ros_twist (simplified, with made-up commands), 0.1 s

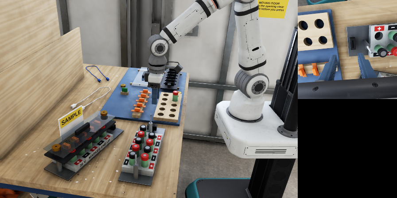R 482 83 148, 0 1 -100, 21 98 1, 42. Camera 550 1066 667, -4 -88 -47, -100 3 2

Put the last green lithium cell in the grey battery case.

twist: {linear: {x: -0.113, y: -0.212, z: -0.015}, angular: {x: 0.00, y: 0.00, z: 0.00}}
gripper: {position: 0.042}
